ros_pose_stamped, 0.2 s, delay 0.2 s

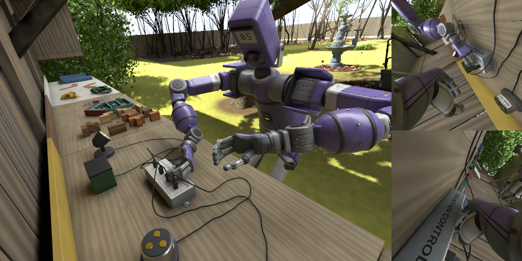R 647 14 65, 99 -1 -17, 1 100 0, 8, tips 14 37 123, 20 60 125, 5 61 126, -13 56 121. L 576 216 197, 99 -1 -17, 1 100 1, 23, tips 15 -28 124, 21 -66 125, 4 -66 125, -12 -67 122. Base. Camera 871 519 513, -52 -73 -45, -79 60 -7
right_pose: {position: {x: 0.6467, y: 0.0143, z: 0.0646}, orientation: {x: 0.003, y: 0.764, z: -0.002, w: 0.645}}
right_gripper: {position: 0.0083}
right_thumb: {thumb_x: 0.0136, thumb_y: 0.0374, thumb_z: 0.1227}
right_index: {index_x: 0.0199, index_y: 0.0605, index_z: 0.1253}
right_middle: {middle_x: 0.0051, middle_y: 0.0608, middle_z: 0.1256}
right_ring: {ring_x: -0.0128, ring_y: 0.0561, ring_z: 0.1215}
left_pose: {position: {x: 0.5756, y: 0.2155, z: 0.1966}, orientation: {x: 0.007, y: 0.764, z: 0.000, w: 0.645}}
left_gripper: {position: 0.0229}
left_thumb: {thumb_x: 0.0152, thumb_y: -0.0277, thumb_z: 0.1244}
left_index: {index_x: 0.0210, index_y: -0.0656, index_z: 0.1254}
left_middle: {middle_x: 0.0042, middle_y: -0.0657, middle_z: 0.1253}
left_ring: {ring_x: -0.0125, ring_y: -0.0666, ring_z: 0.1218}
base: {forward: 0.0000, left: 0.0000, turn_left: 0.000}

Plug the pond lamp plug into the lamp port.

right_pose: {position: {x: 0.6475, y: 0.0103, z: 0.0479}, orientation: {x: 0.001, y: 0.772, z: -0.005, w: 0.636}}
right_gripper: {position: 0.0000}
right_thumb: {thumb_x: 0.0218, thumb_y: 0.0784, thumb_z: 0.0976}
right_index: {index_x: 0.0189, index_y: 0.0315, index_z: 0.1114}
right_middle: {middle_x: 0.0052, middle_y: 0.0448, middle_z: 0.1176}
right_ring: {ring_x: -0.0117, ring_y: 0.0495, ring_z: 0.1187}
left_pose: {position: {x: 0.5777, y: 0.2153, z: 0.1956}, orientation: {x: 0.007, y: 0.765, z: 0.000, w: 0.644}}
left_gripper: {position: 0.0228}
left_thumb: {thumb_x: 0.0151, thumb_y: -0.0278, thumb_z: 0.1244}
left_index: {index_x: 0.0213, index_y: -0.0656, index_z: 0.1253}
left_middle: {middle_x: 0.0042, middle_y: -0.0655, middle_z: 0.1259}
left_ring: {ring_x: -0.0125, ring_y: -0.0667, ring_z: 0.1218}
base: {forward: 0.0000, left: -0.0002, turn_left: 0.000}
